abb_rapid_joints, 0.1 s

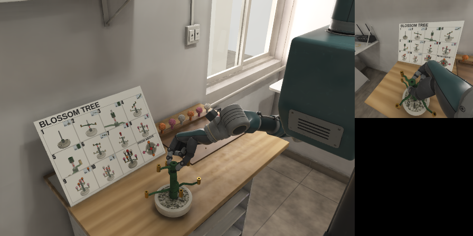R joints 18 19 -65 124 0 -65 87, 356 175 175, -4 67 -74, 100 6 0, 9, tips 15 31 124, 15 64 125, 7 44 67, -10 42 60, -21 41 54. Torso joints 817. Camera -97 619 703, 61 -61 -50, -70 -71 1
MoveAbsJ [17.8,19.3,-64.9,123.9,0.1,-64.6,86.6], vmax, fine, tool0;
g_MoveTo 8.8;
Set_thumb [15.0,30.5,124.1];
Set_index [15.1,64.5,125.0];
Set_middle [6.8,44.1,67.0];
Set_ring [-9.6,41.7,60.2];
Set_little [-21.0,40.5,54.3];
Set_torso [816.5];

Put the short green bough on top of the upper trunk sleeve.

MoveAbsJ [17.0,19.5,-65.1,122.6,-0.7,-62.9,86.6], vmax, fine, tool0;
g_MoveTo 0.0;
Set_thumb [15.0,34.2,123.3];
Set_index [15.4,60.4,124.0];
Set_middle [6.8,44.2,67.2];
Set_ring [-9.7,41.8,60.4];
Set_little [-21.3,40.5,53.5];
